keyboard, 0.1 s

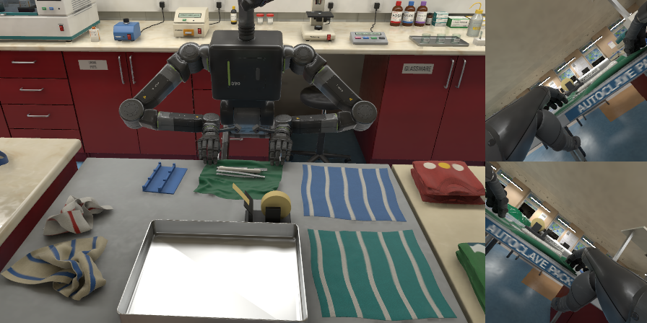R -103 736 1231, 2 68 -74, 2 -74 -67, 72, tips 15 3 125, 21 90 125, 4 90 125, -13 91 122, -27 92 108. L 108 735 1220, -11 67 -74, 10 75 66, 72, tips 15 -3 124, 21 -90 126, 4 -91 125, -12 -91 121, -28 -92 108. Base. Camera 1520, 0 51 86, 100 0 0

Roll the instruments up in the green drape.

R> f1 x1 L> f1 w1
